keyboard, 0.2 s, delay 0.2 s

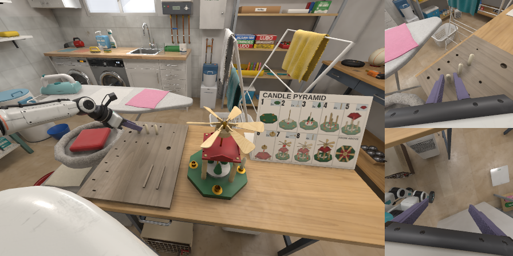R 470 379 -195, 0 100 0, 86 0 -51, 128. L -286 457 571, 43 77 48, 75 0 -66, 28. Base. Head 31 39. Camera 511, 0 63 78, 100 0 0

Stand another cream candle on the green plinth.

L> x28
